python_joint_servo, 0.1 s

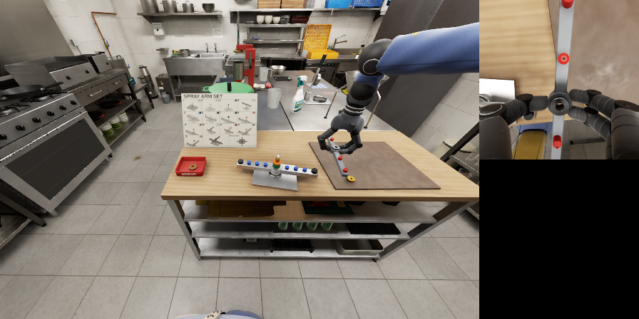R joints 127 45 -127 106 -75 21 -120, 744 -342 979, 0 0 -100, -7 -100 0, 30, tips 0 -28 158, 15 25 160, -15 25 160. Torso joints 585. Base. Camera 140 3 1410, 75 9 -65, 12 -99 -1
arm.servo_j([2.225, 0.787, -2.217, 1.857, -1.301, 0.374, -2.095])
arm.gripper.move(0.030)
arm.move_thumb(0.000, -0.028, 0.158)
arm.move_index(0.015, 0.025, 0.160)
arm.move_middle(-0.015, 0.025, 0.160)
torso.move(0.585)
base.move(0.000, 0.000, 0.000)

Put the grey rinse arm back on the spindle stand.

arm.servo_j([2.234, 0.735, -2.171, 1.896, -1.307, 0.407, -2.002])
arm.gripper.move(0.016)
arm.move_thumb(0.000, -0.020, 0.155)
arm.move_index(0.015, 0.017, 0.158)
arm.move_middle(-0.015, 0.017, 0.157)
